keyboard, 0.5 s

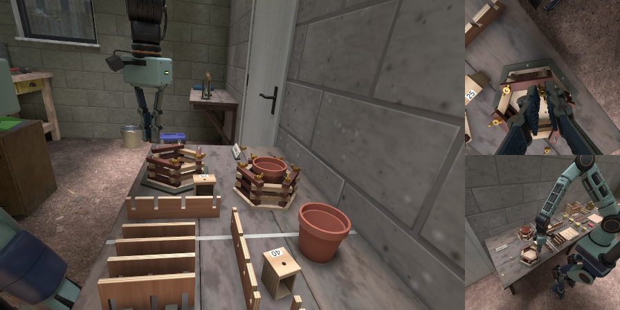R -192 190 561, 0 100 0, -96 0 28, 11. Base. Camera 334, 3 38 92, 100 -8 0

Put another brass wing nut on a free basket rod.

> a1 f4 w6 q19 x4
